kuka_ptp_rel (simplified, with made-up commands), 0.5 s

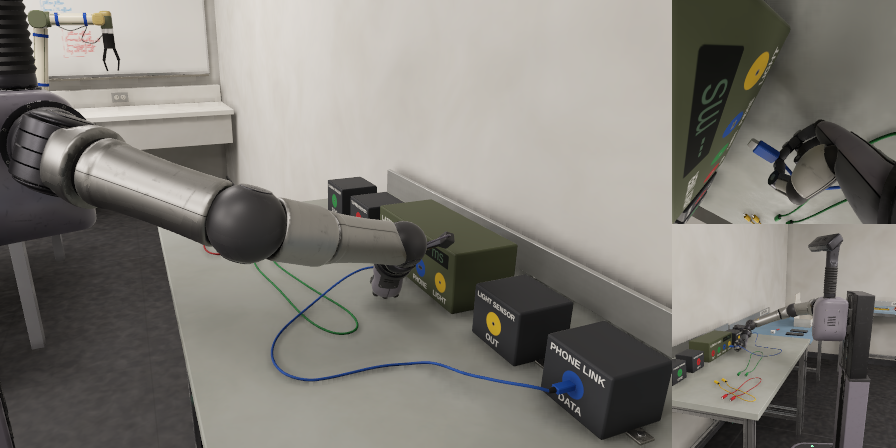R joints 67 62 93 74 134 49 -70, 575 -226 869, 51 85 -11, -14 -4 -99, 0, tips 14 30 90, 16 43 91, 6 38 53, -8 35 47. Torso joints 773. Base. Camera -45 -930 1292, 55 77 -33, 81 -59 -1

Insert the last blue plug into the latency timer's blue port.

PTP_REL {A1 0.84, A2 -6.99, A3 0.65, A4 -13.10, A5 1.28, A6 7.34, A7 -4.40}
